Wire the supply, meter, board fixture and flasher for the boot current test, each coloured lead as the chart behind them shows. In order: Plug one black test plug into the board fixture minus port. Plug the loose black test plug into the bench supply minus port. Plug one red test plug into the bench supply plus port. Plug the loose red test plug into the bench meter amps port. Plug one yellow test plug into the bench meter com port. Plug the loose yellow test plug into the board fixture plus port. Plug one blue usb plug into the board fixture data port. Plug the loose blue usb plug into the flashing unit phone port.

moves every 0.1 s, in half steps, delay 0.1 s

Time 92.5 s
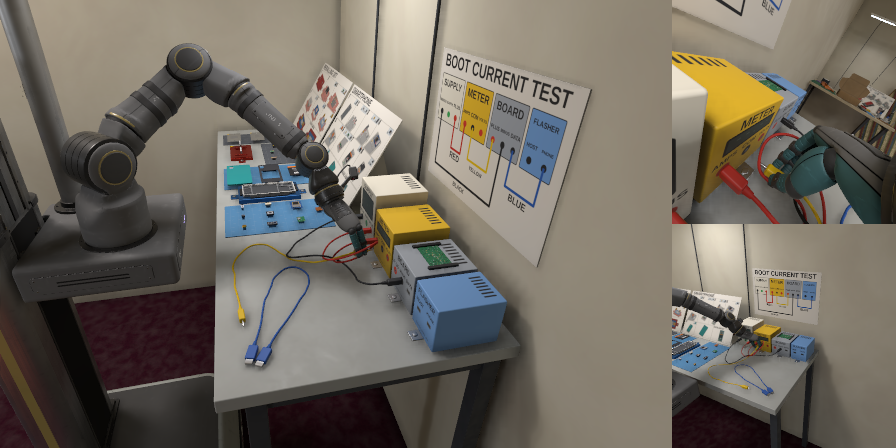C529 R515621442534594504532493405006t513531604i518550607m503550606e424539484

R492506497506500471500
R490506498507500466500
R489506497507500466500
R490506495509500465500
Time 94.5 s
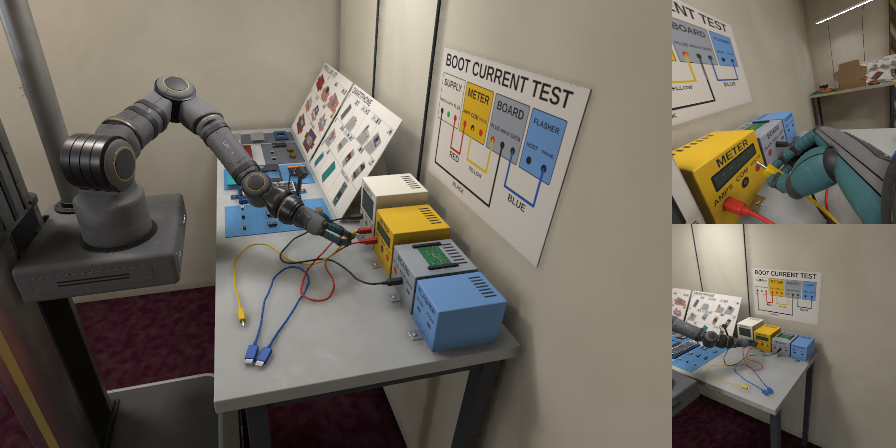C529 R508613442585550517525489404006t512531604i518550607m503550606e407558501

R510504499496500520500
R513506499494500527500
R516508499493500531500
R517508498491500535500
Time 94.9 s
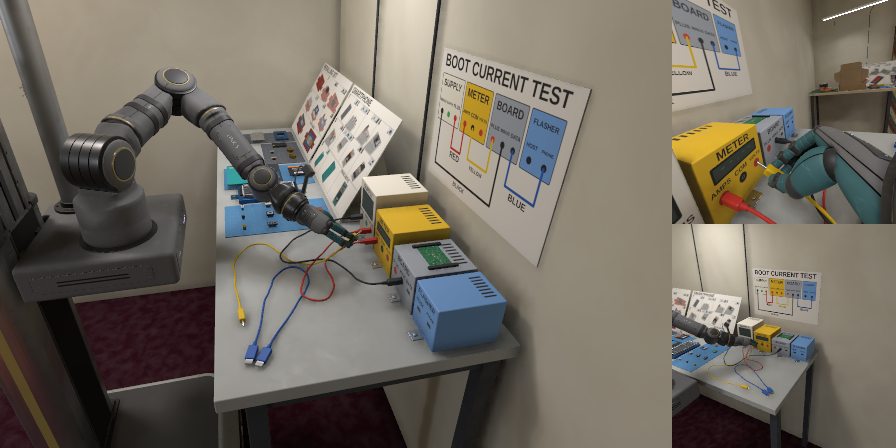C529 R510614442578560515527489404006t512531604i518550607m503550606e409553499

R517508498493500536500
R519508497493500536500
R518508500493500536500
R518510500491500538500
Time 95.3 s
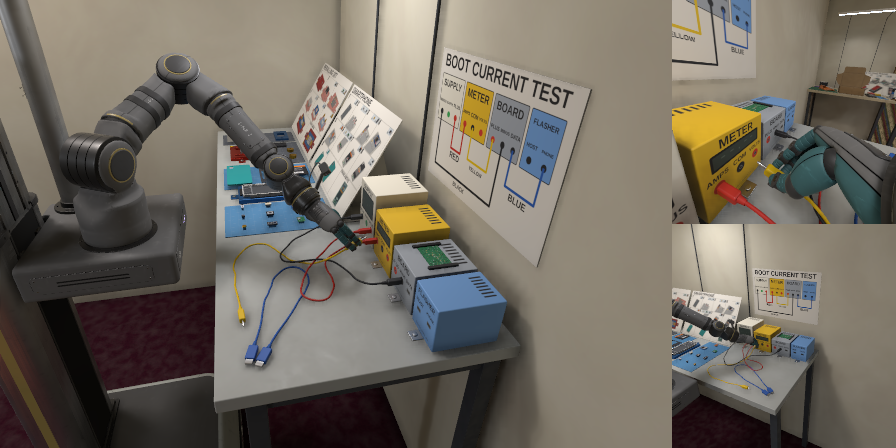C529 R512617442563577511529491405006t512531604i518550607m503550606e414545494

R518508500491500538500
R517510498491500535500
R514510498493500534500
R510512499494500529500
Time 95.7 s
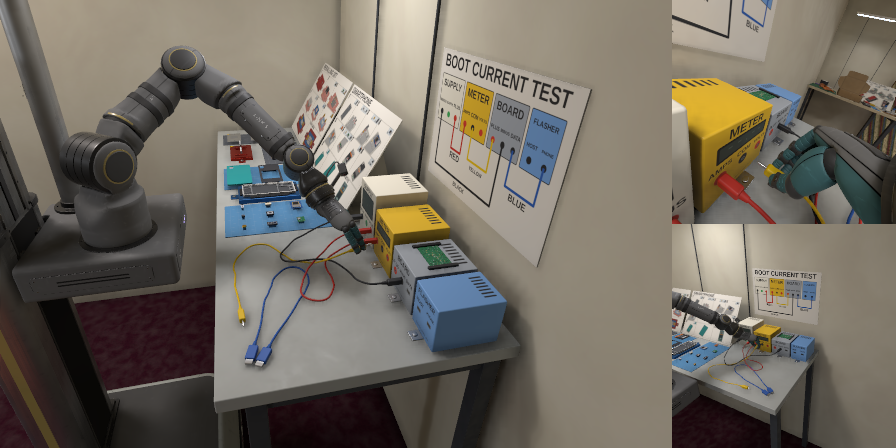C529 R515619442545589506530492405006t512531604i518550607m503550606e420541488

R507510499495500524500
R504508499496500517500
hold
hold
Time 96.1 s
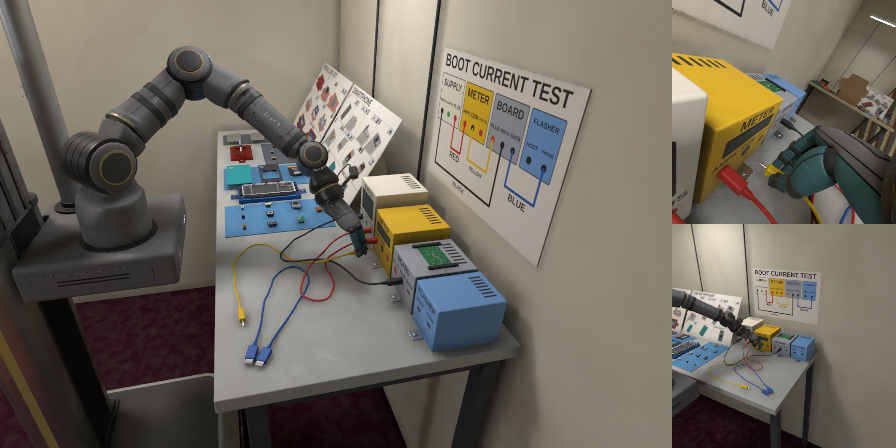C529 R515621442531595503531493405006t512531604i518550607m503550606e425540484

hold
R504500502500504500500
R506500503500508503500
R510498505498514504500
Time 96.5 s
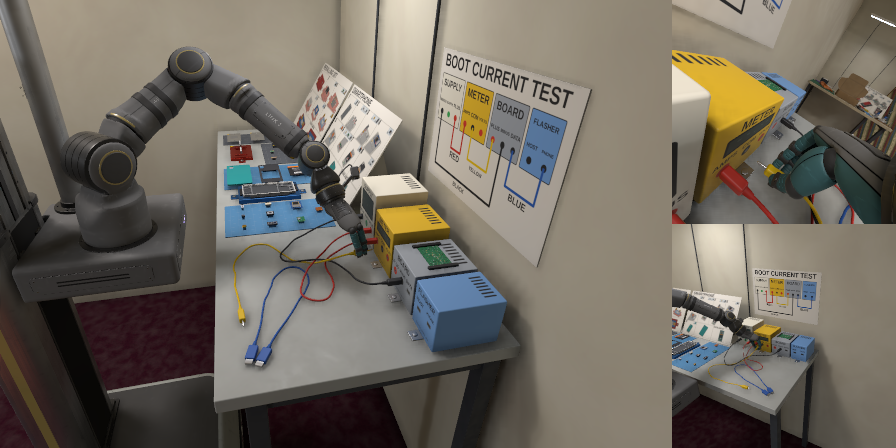C529 R516621442531595503529493405006t512531604i518550607m503550606e425541484

R513498505498518504500e516514497
R513496505498520504500e519516497
R514498504500518503500
R514498504500512503500
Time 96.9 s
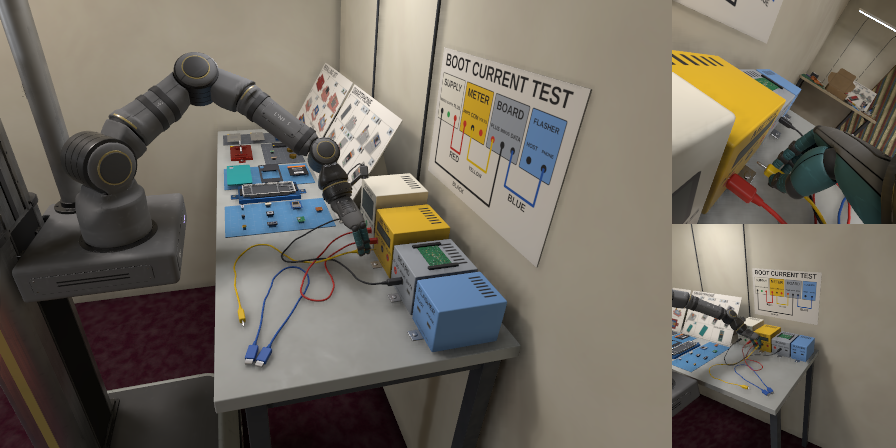C529 R517621443529596499520493402007t512531604i518550607m503550606e427543484

R514500504
R513498502
R513498502
R513498502
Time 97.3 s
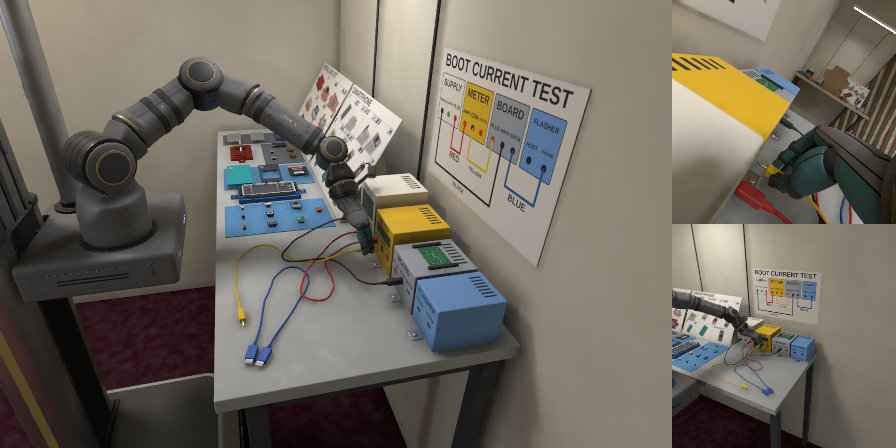C529 R520621444528596498516493402007t512531604i518550607m503550606e430546484

R511500501
R508500500
hold
hold
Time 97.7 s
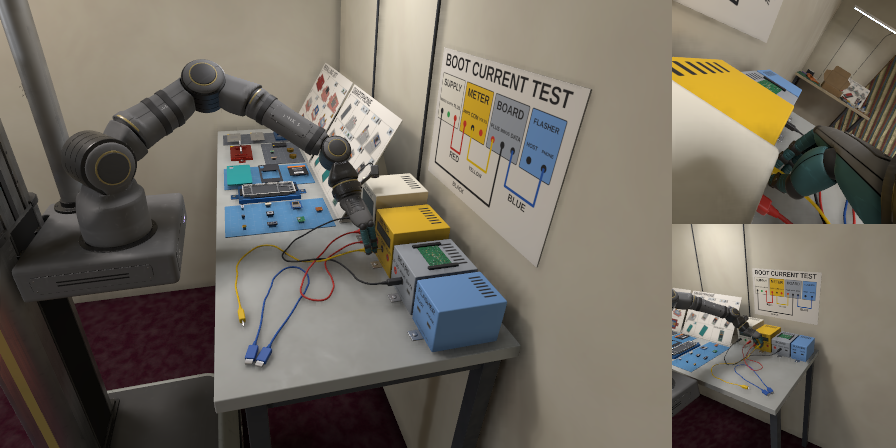C529 R521621444528596498516493402006t512531604i517550607m503550606e431547483

hold
R504500502500502500500t502513496m501494497
R506500503500504500500t504525488i499478490m501489495
R508500503501506499500t506535480i498471485m501486493
R508500503501506499500t506536479i498473485
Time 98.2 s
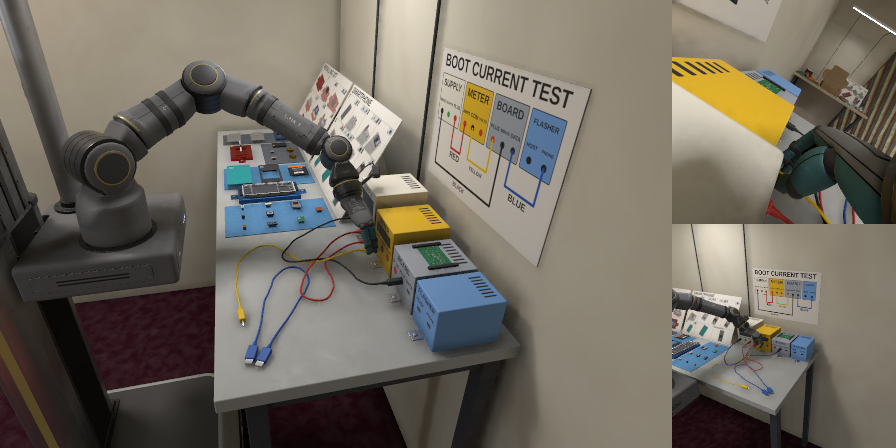C529 R522621444527596497515493401006t512531604i517549606m504549606e431547483

R510502505501506499500
R511502506500506500500i498473486
R514502506500506500500i497474486
R517500506500506500500
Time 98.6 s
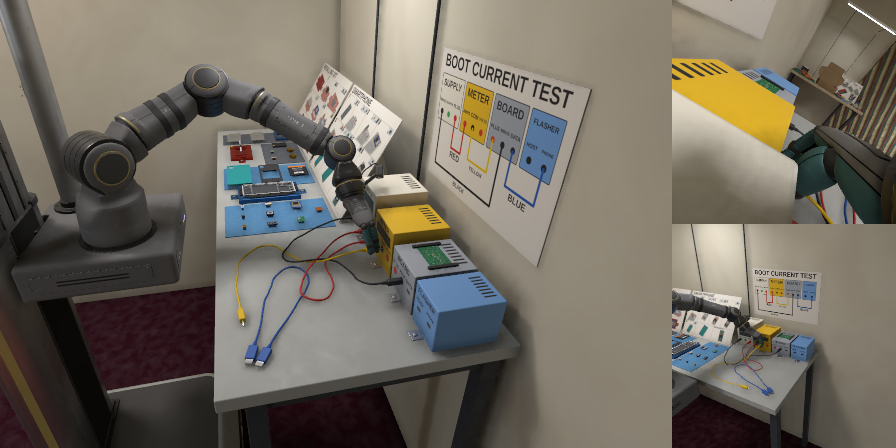C529 R522621444527596496510493401006t511531604i518548606m505550606e433549483

R521500508501504499500
R522502510501504499500
R524502511501504499500
R521502511501504499500t512534480m499484492
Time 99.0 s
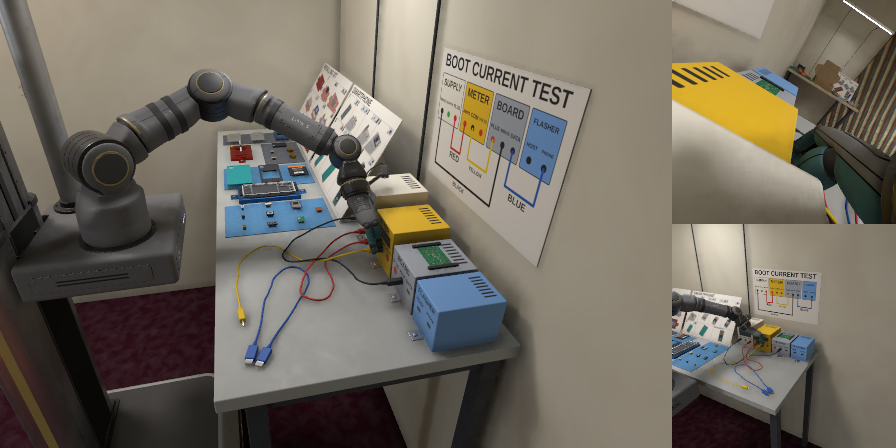C529 R525621444527596495506493400005t507532603i518548606m505551606e435551482

R517502509
hold
R508500506501496499500
R501500504501492499500t511534480i498473485m503485492
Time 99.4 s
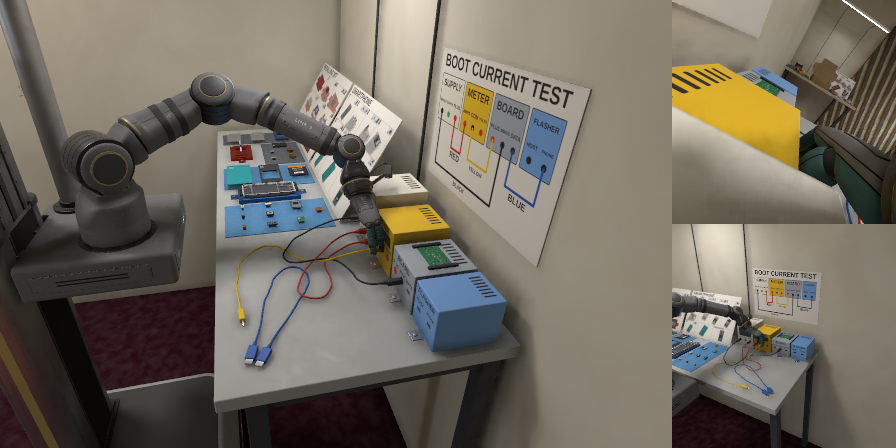C529 R526621444527596494504493400005t506532603i518548606m501551606e436553481

R496500501501488499500
R490500501500488500500
R490500501500490500500
R493500501
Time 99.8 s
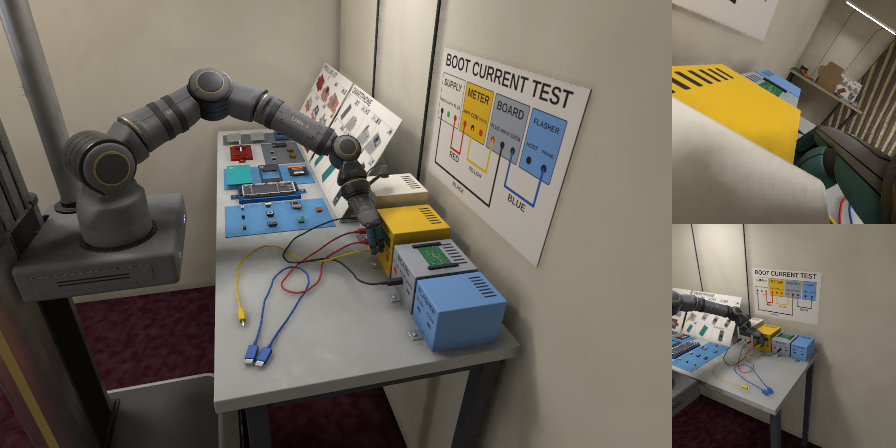C529 R525621444528596496510493401005t508532604i518549606m502551606e434551482

hold
hold
R499498499500500500500
hold
hold
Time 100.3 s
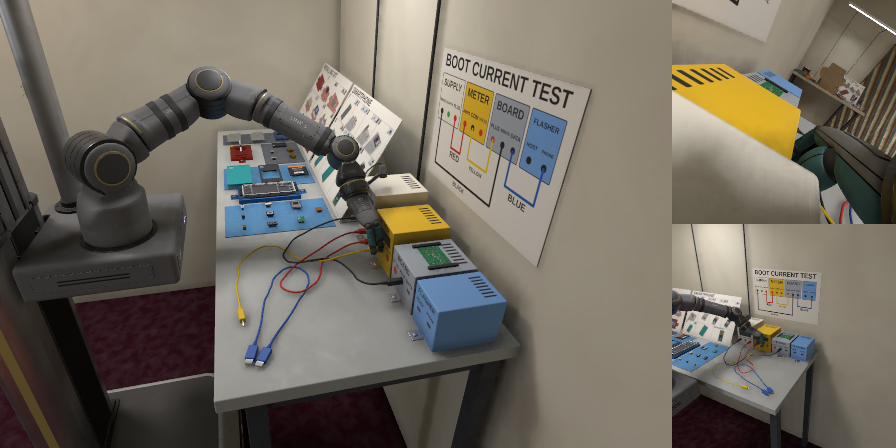C529 R525621444528596496511493401006t509532604i518549606m502551606e434550482

Rt508534480m502486493
R499498499
hold
hold
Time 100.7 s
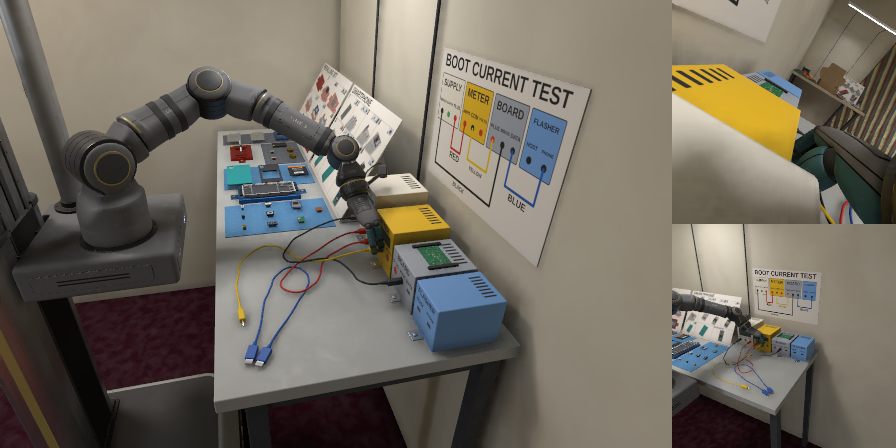C529 R525621444528596496511493401005t508532604i518548606m503551606e434550482

hold
Rt507533482i497474487
Rt503517493i499487495m500493497
Rt500499500i499500500m500500501
Ri499501500m500501500
R500500500t500499500i499502500m500502500
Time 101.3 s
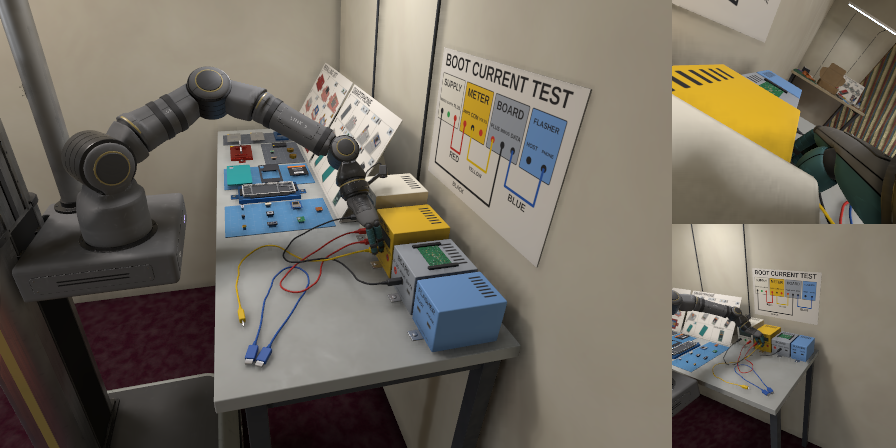C529 R525621444528596496511493401009t508530604i518550607m503552607e434550482

Rt500499499i500502499m500502499
Rt500498499i500503499m500503499
Rt502494500i500507499m500505499
Rt503495501i500504500m500503500
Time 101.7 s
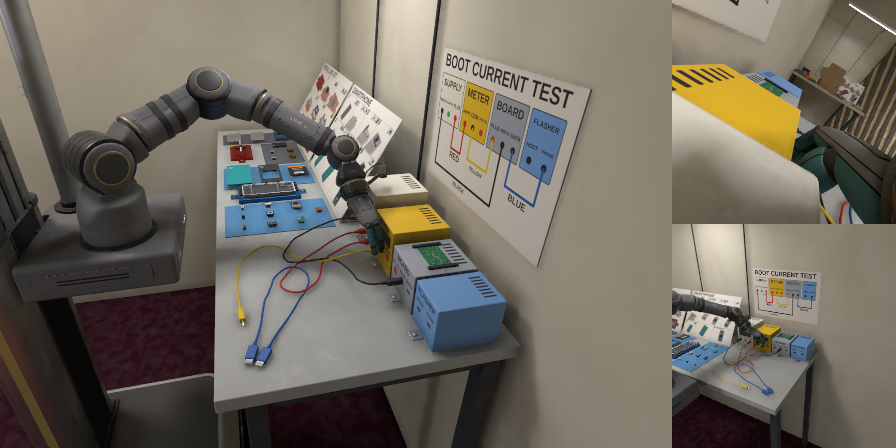C529 R525621444528596496511493401014t508528603i518553606m503555606e434550482

Rt503497501m500500499
Rt502499501i500499500m500498500
R493492498500496500500
R485480498501488499500t501500500
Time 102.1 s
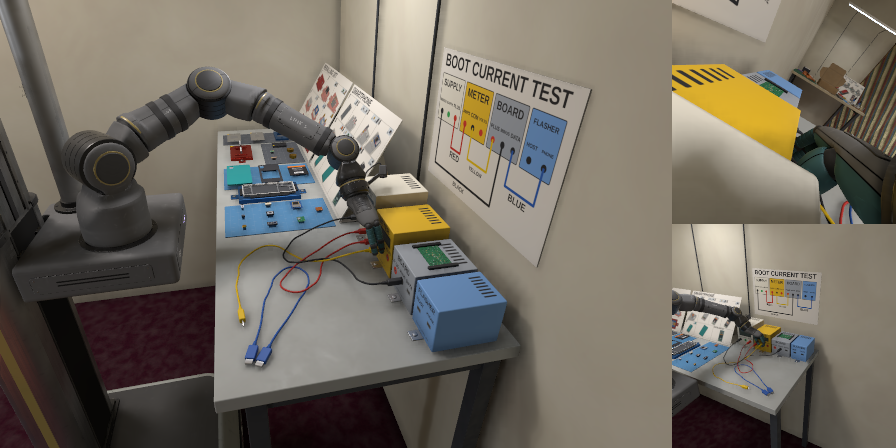C529 R525621444528596496511493401020t511524605i518556606m503556605e434550482

R471462494502478496500
R458448487502472493500t501500500
R438454473502492493500
R421472458500530494500
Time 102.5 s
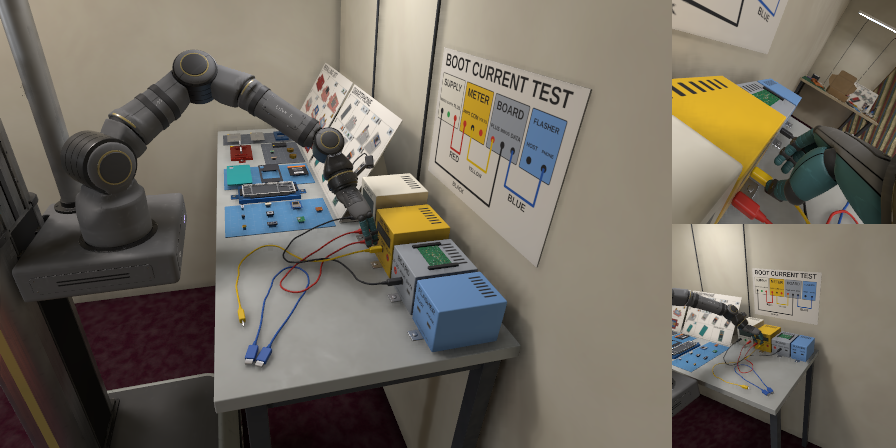C529 R518613442532595501524493403019t512524605i518555606m503555606e425539483

R409488447499560499500
R405494443499576501500e483510520
R404496441499580501500e494510511
R404496439500582500500
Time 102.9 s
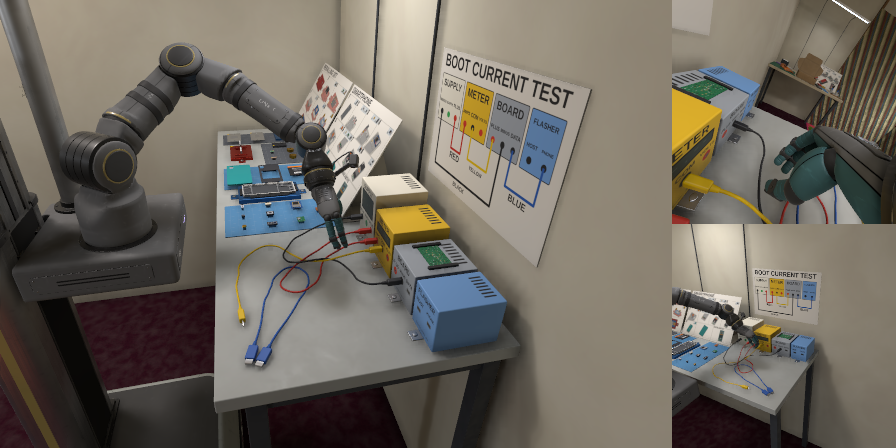C529 R501611432531595489484493401019t513524605i518555606m503555606e420539487

R405498440500582500500
R405498440500582503500
R405498440500582503500
R405496440500580503500
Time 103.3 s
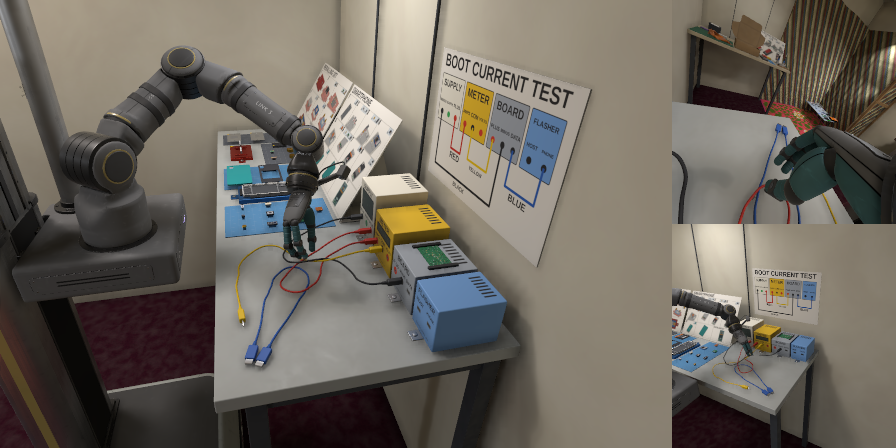C529 R486611423523595477444494417019t513524605i518555606m503555606e421540487

R404502439499578501500e531506480
R404512439499574501500
R412524442500564500500
R426532451501548501500
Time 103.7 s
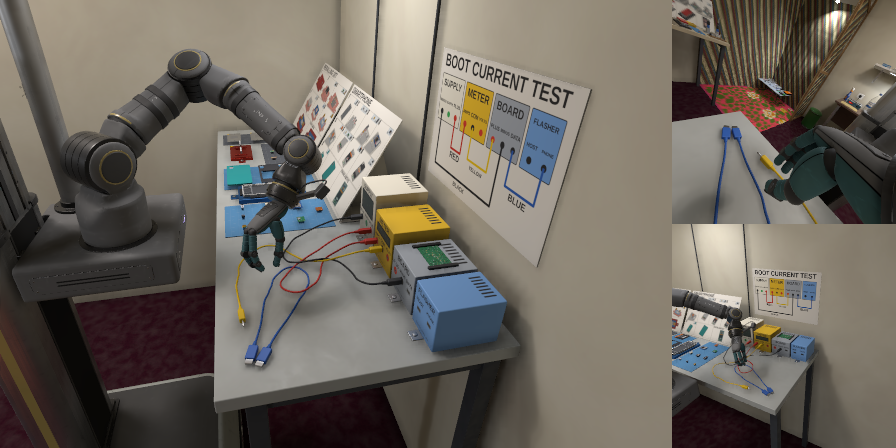C529 R469612412510595469413493451019t513524605i518555606m503555606e426541484

R442532463501532501500
R460528474500520503500
R477518483499510501500
hold
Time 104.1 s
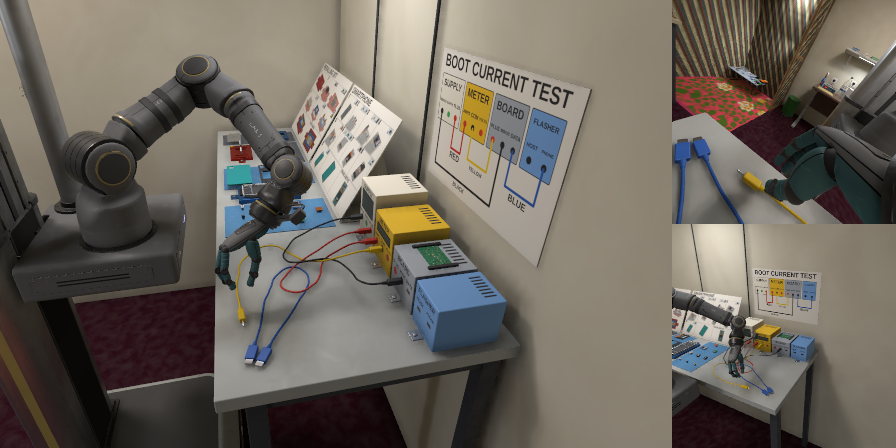C529 R459617405503595468405493469019t513524605i518555606m503555606e430544482

hold
R500500500
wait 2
R503508494t500498500i500501500m500502500
R505520487
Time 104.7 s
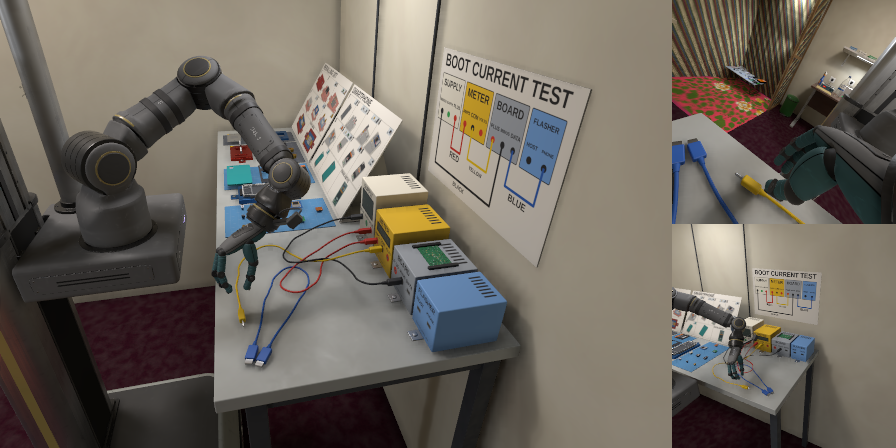C529 R458618405503594467405493470019t513524605i518555606m503555606e431544482

R507538481t500499500
R508552476501500499500
R507556478e531526480
R505548485e523520484
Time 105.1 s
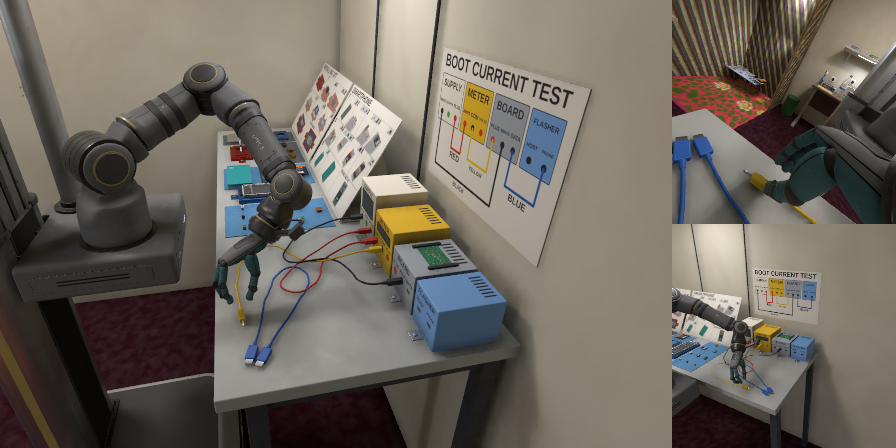C529 R459624402503595468405493470022t512522605i518556606m503557606e435548480

R503532492
hold
hold
Rt500501500i500498500
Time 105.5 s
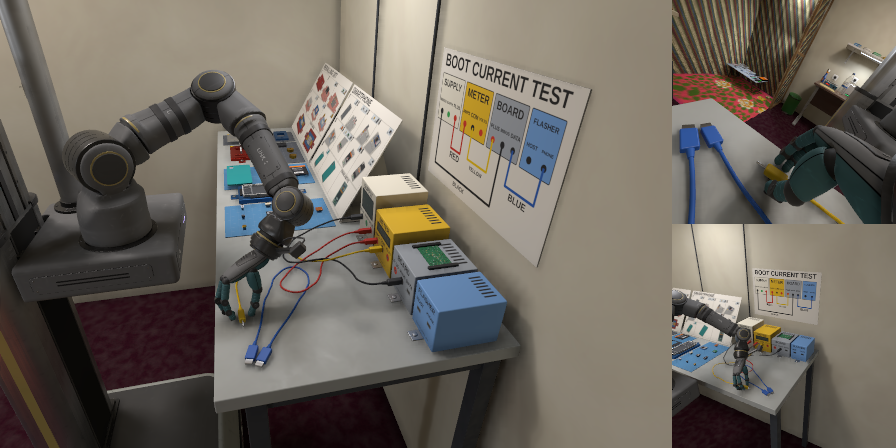C529 R459630400503595468405493470022t512522605i518556606m503557605e438551478

Rt500506500i500494500m500495500
Ri500494500
Rt500506500i500493500
Rt500505500i500493500m500496501
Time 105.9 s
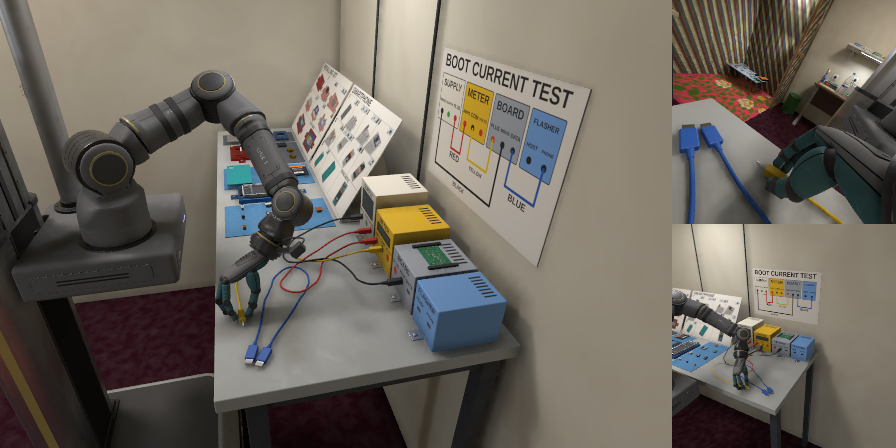C529 R459630400503595468405493470013t513527605i518551606m503554605e438551478

Rt500502500i500496500m500496501
Rt500500499i499499499m500496500
Rm500495500
Rm500495500
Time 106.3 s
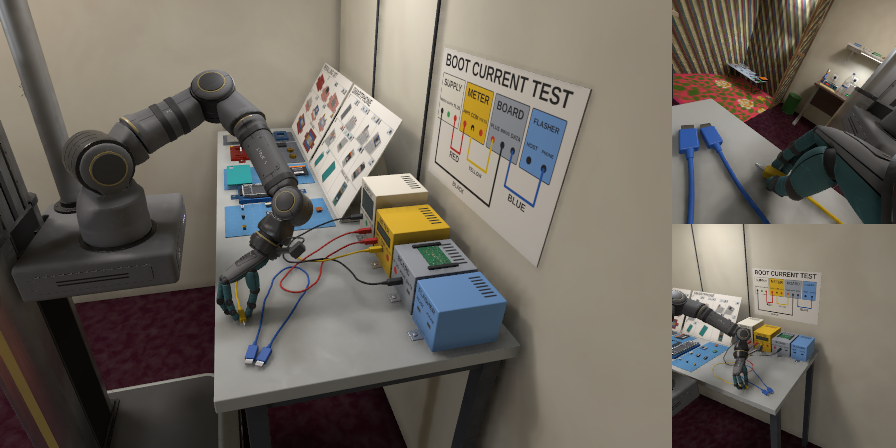C529 R459630400503595468405493470011t513527605i518549606m504550605e438551478

Rt500501500
Rt500505499i500496499m499500500
Rt501514496i500490497m500498499
Rt502522491i499485494m500495497
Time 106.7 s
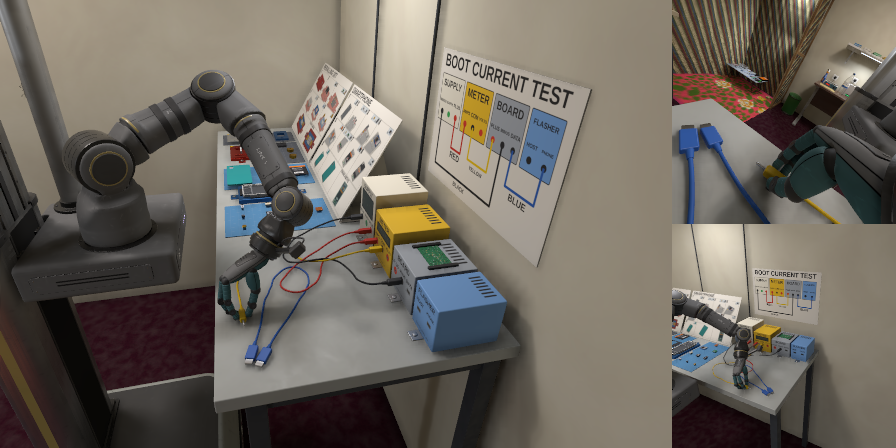C529 R459630400503595468405493470009t513527605i518548606m503549605e438551478

Rt503523490i499485493m500493497
Rt503522491i499485493
hold
hold
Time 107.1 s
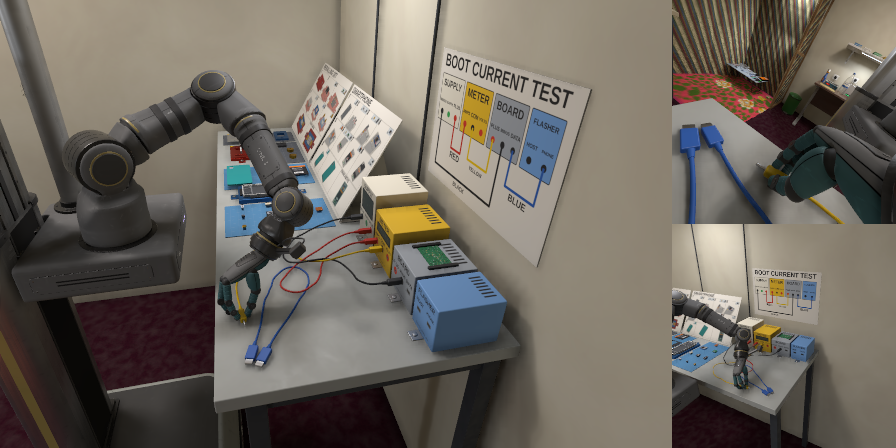C529 R459630400503595468405493470007t512529604i518547605m503549604e438551478

Rt504521491m501493498
Rt505521491i499488495m501495498
hold
hold
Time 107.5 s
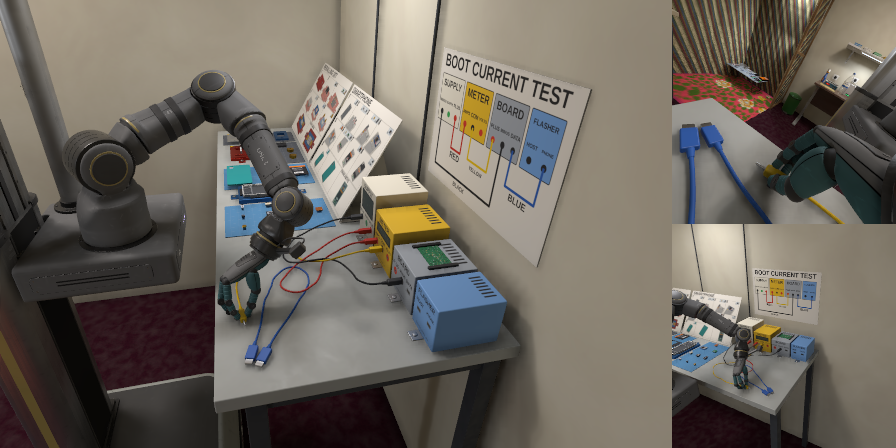C529 R459630400503595468405493470007t513529604i519548605m504549604e438551478

hold
Rt502520492
Ri498489496m500496499
hold
hold
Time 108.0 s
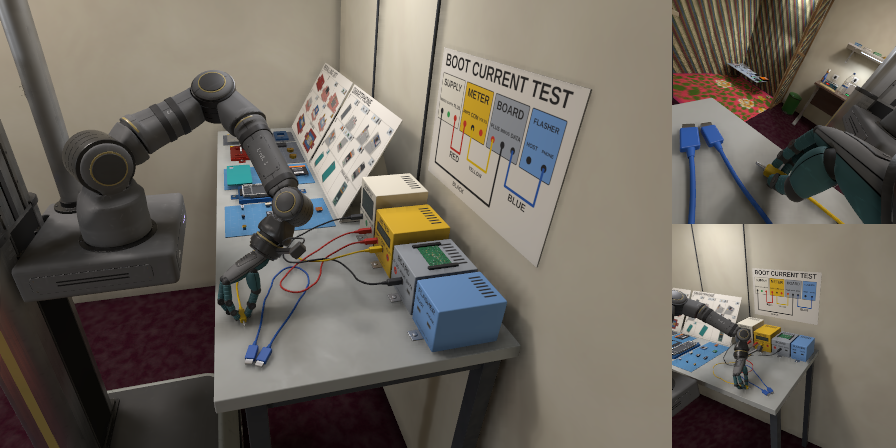C529 R459630400503595468405493470007t513529604i519548606m504549604e438551478

hold
R501488499500496500500
R501472499500494500500
R499444499500488500500t503519492
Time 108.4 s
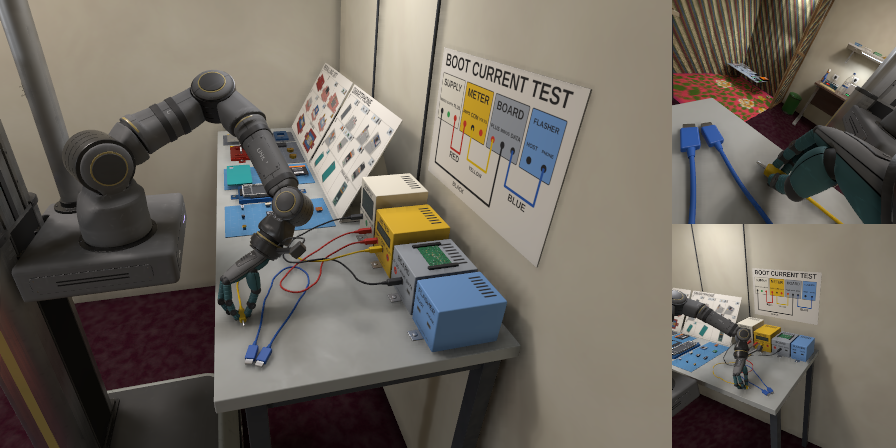C529 R460630400504595468405493469007t513530604i518549606m504550605e438551478

R503426500500482500500
R521422508500468500500
R546434518500452500500t502519492e452460519
R572458526499438501500e459470518
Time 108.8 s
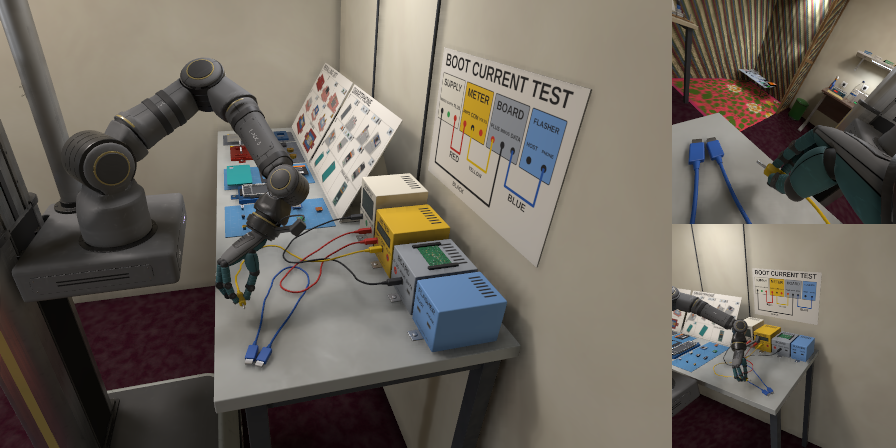C529 R461619400507595469409494459007t514530604i518549606m504550605e432544480

R588482531499430501500
R599498535500426500500
R600502536500424500500
R600504536499424499500
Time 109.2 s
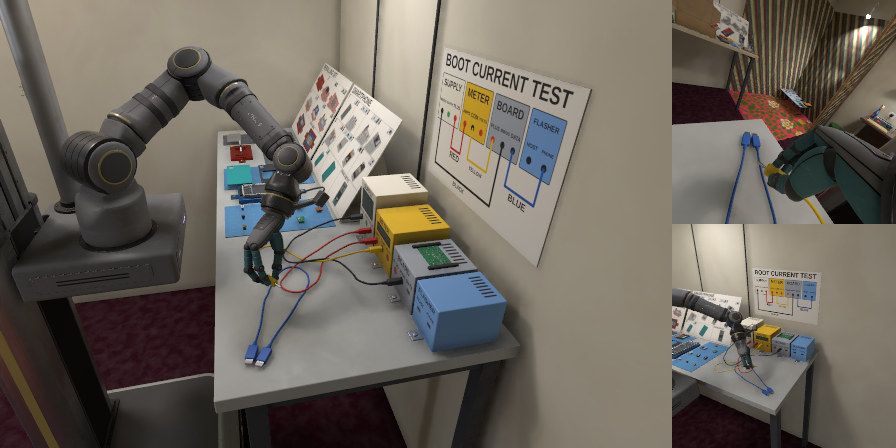C529 R475614406519595474433493426007t513530604i518549606m504550605e426540483

R600504536499424499500
R603504536501424499500
R602504535501424499500
R603508533501428499500e519482467
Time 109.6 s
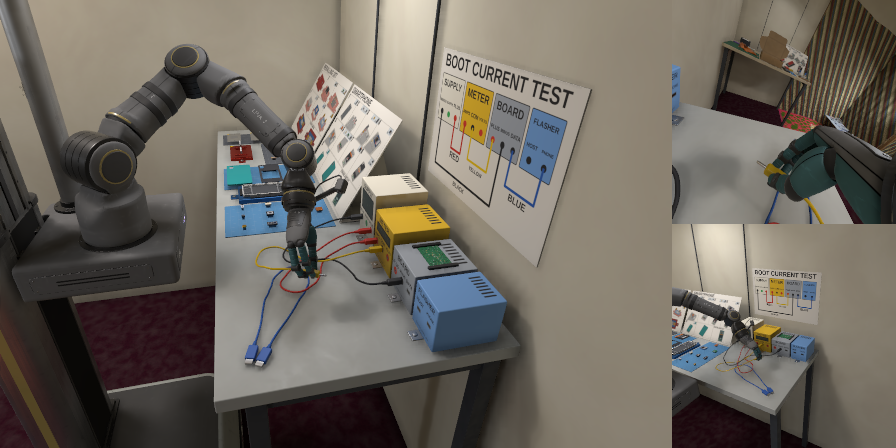C529 R493614413528595485473493404007t513530604i518549606m504550605e425539483

R602516532500434497500e527488462
R594526526501446499500e537502464
R581530521501460499500e540514469
R562528514501474499500e534518478
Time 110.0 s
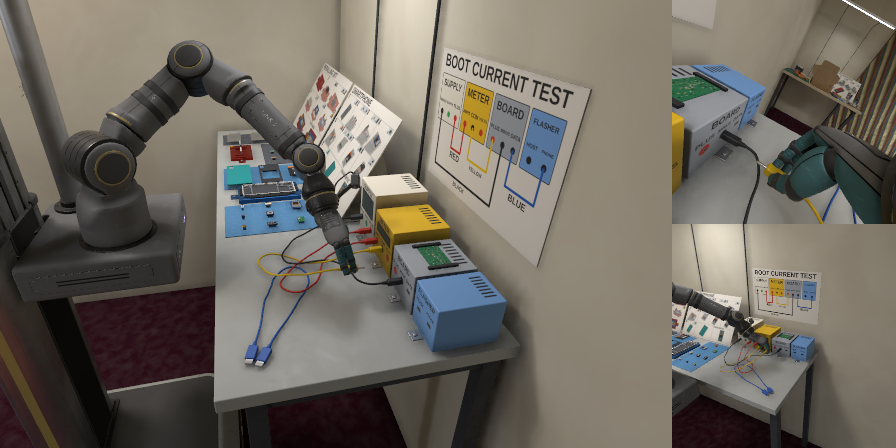C529 R513618420532595499517493402007t513530604i518549606m504550605e431538476

R541522509501484499500e525514483
R522514504e513508491
R508506500500496500500
hold
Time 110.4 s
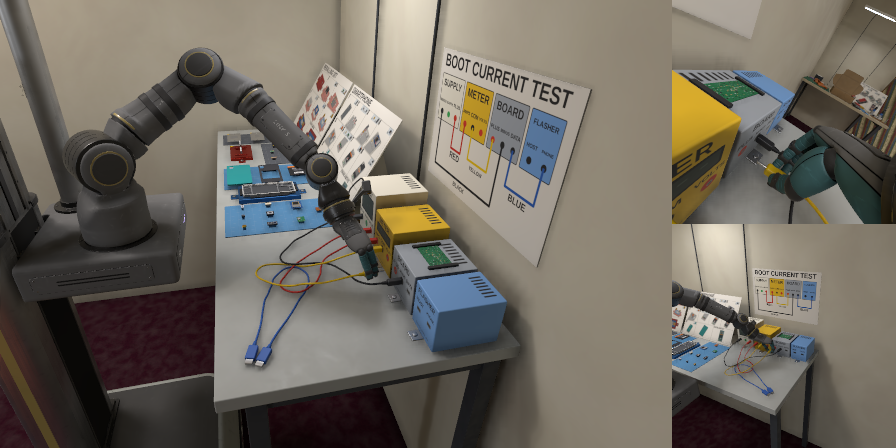C529 R520621422532595502526493404007t513530604i518549606m504550605e434540474

hold
R504500502500504500500
R508498503500508500500
R514498506500514500500
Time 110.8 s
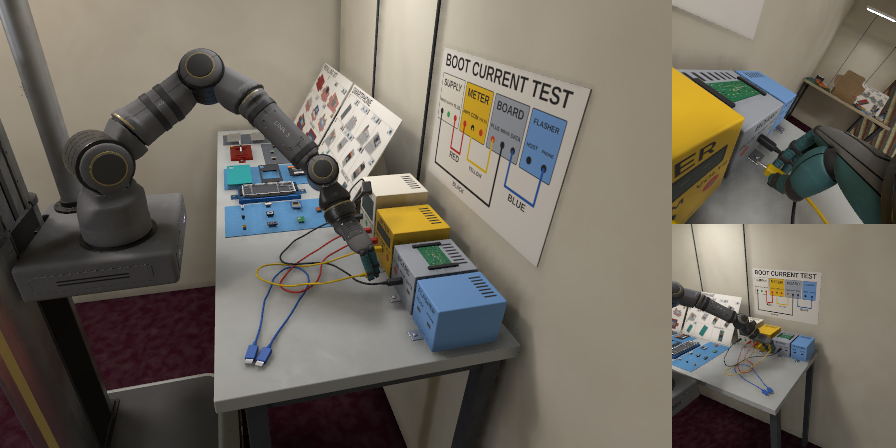C529 R520621422532595502526493404007t513530604i518549606m504550605e434540474

R515498505500516503500
R515498505500512503500
R517498504
R515498502500502500500
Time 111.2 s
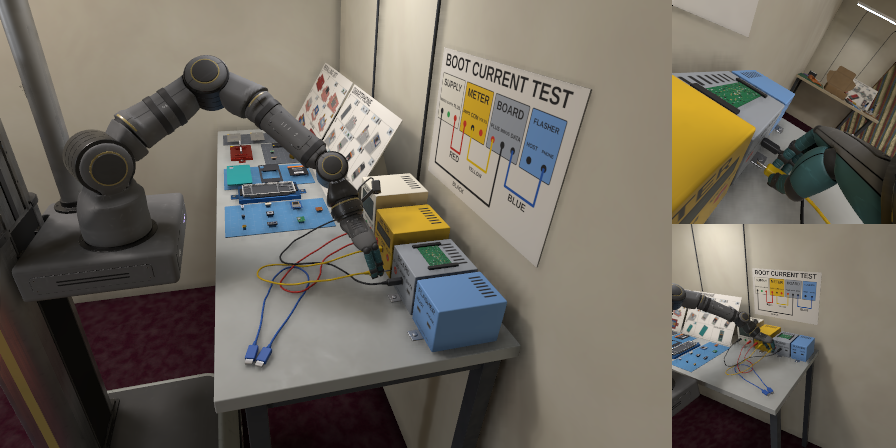C529 R523621423531595499518493402007t513530604i518549606m504550605e436544475

R514500504
R513500502
R510500502e504514504
R508500500
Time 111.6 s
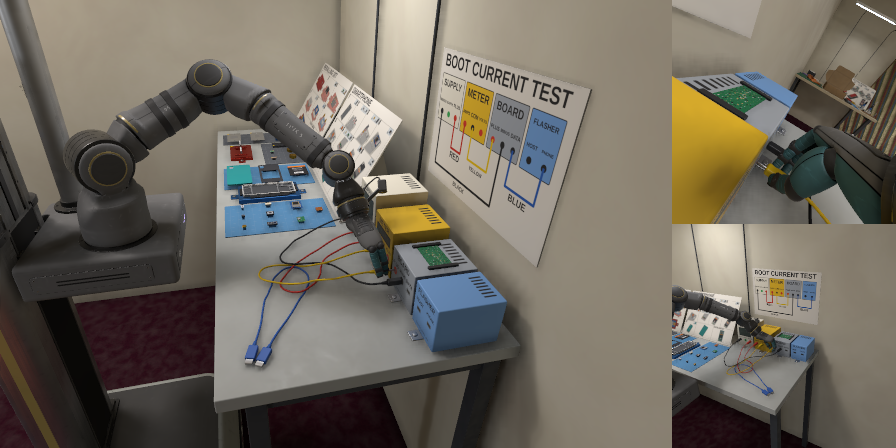C529 R525621424531595499518493402007t513530604i518550606m504550605e437545475

hold
R503498500
hold
hold
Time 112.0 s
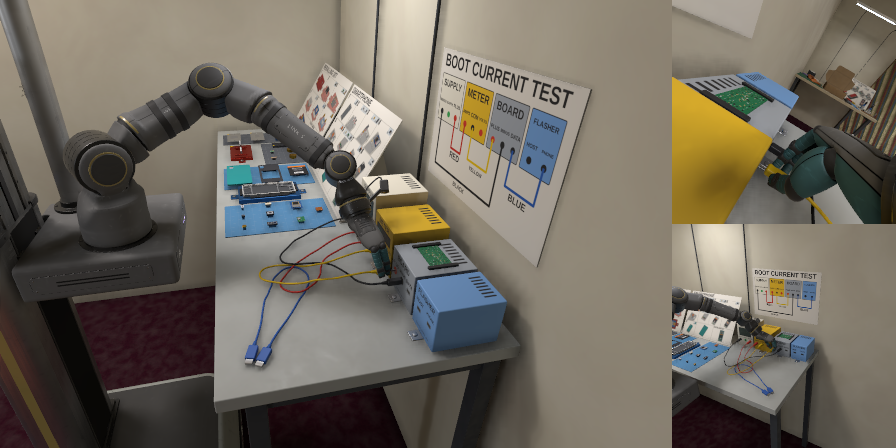C529 R526621424531595499517493402007t513531604i518550606m504550605e438547475

R504500502500502500500t501511497i500489496m500497499
R506500503500504500500t503524489i499480491m500492496
R508500503500506500500t505534481i498474486m500488494
R508500503501506499500
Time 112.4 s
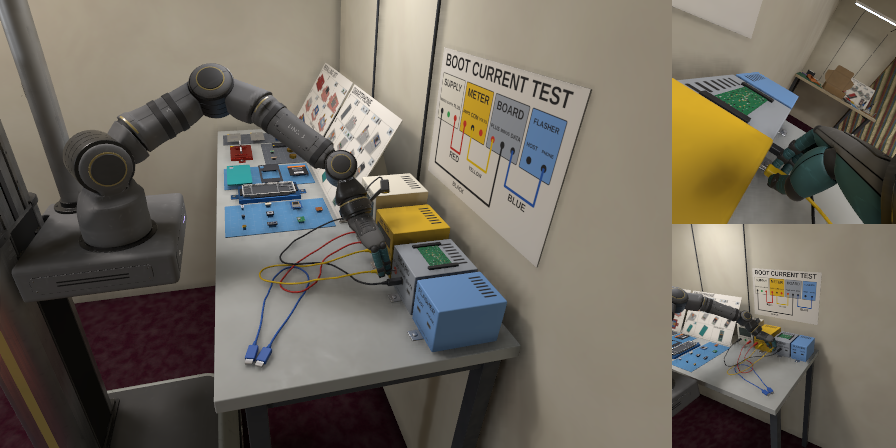C529 R526621424531595498516493402007t513530604i518549606m504550605e438547475

R508500503501506499500m501489495
R510502505500506500500
R515502505499506499500
R519502507499506499500
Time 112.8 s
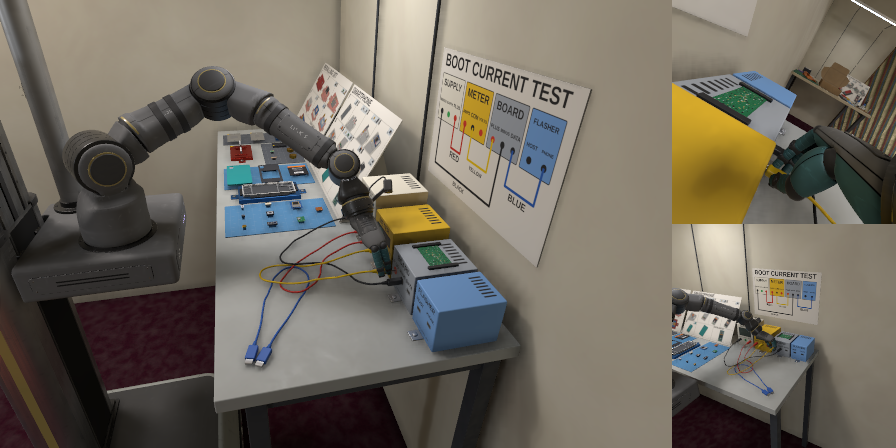C529 R527621424531595497512493401006t512531604i518549606m504550605e439549475

R521500508501506499500
R522500510501506499500
R524500511501506499500
R524502511
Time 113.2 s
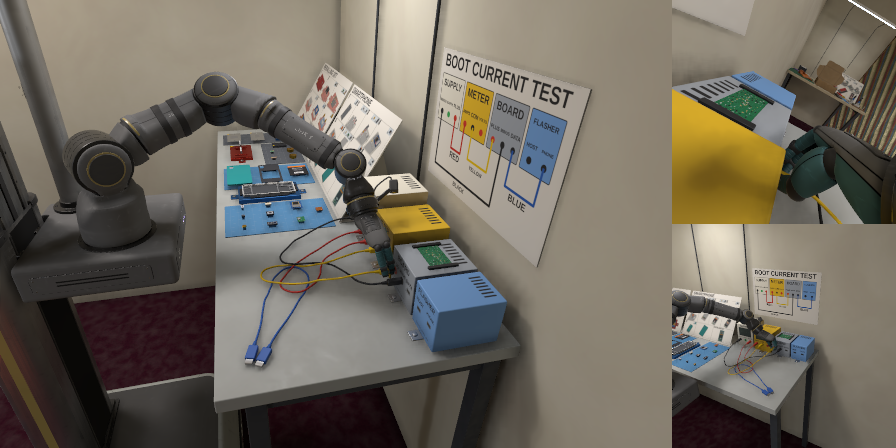C529 R529621424530595496507493401006t509532603i518548606m504551605e440552475

R521502511501502499500t512532481m500486493
hold
R508500506501494499500t514532481i498475487
R501500504501490499500
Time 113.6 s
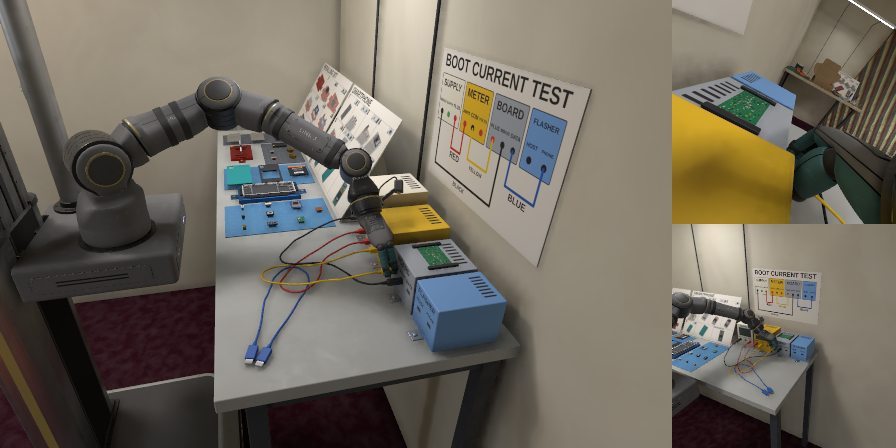C529 R530621424530595495504493400005t507532603i518548606m502551605e441553474

R497500503501488499500
R493500501500488500500
R493500501
hold
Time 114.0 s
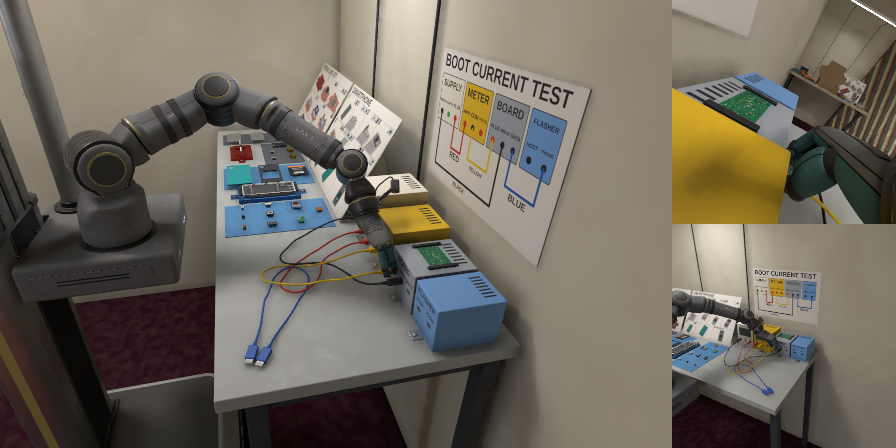C529 R530621424531595497510493401006t510532603i518549606m502551605e440551475

R496498501500498500500
hold
hold
R500498500
